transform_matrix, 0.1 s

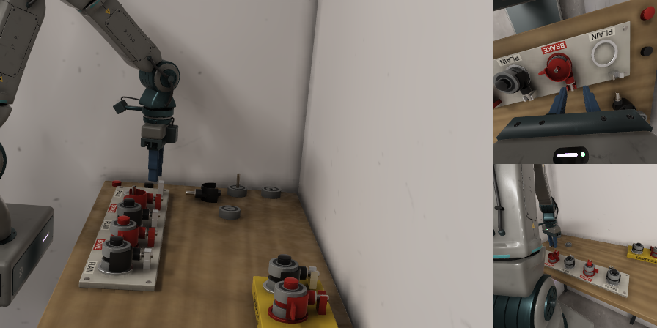R 390 233 93, 1 3 -100, 12 99 3, 31. Camera 534 -1404 543, 4 97 -24, 100 -2 8
matrix: -0.993 0.117 0.010 0.390 0.117 0.993 0.030 0.233 -0.006 0.031 -1.000 0.093; gripper: 0.031

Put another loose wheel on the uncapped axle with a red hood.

matrix: -0.993 0.116 0.006 0.442 0.116 0.993 0.021 0.236 -0.004 0.022 -1.000 0.091; gripper: 0.047
